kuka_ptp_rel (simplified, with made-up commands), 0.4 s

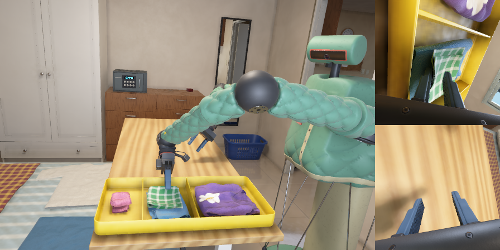R joints 83 63 -96 139 -139 60 -8, 637 -173 79, 61 30 -73, 77 0 64, 50. L joints 106 17 -129 93 87 -100 69, 800 162 38, 2 75 -67, 1 67 75, 20. Torso joints 621. Base. Camera 897 1035 546, -17 -95 -28, -99 16 7

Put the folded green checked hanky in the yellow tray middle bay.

R: PTP_REL {A1 -0.07, A2 0.01, A3 -0.03, A4 -0.01, A5 -0.10, A6 -0.04, A7 0.02}
L: PTP_REL {A1 0.47, A2 -0.74, A3 0.50, A4 -0.28, A5 0.84, A6 -0.60, A7 -0.01}
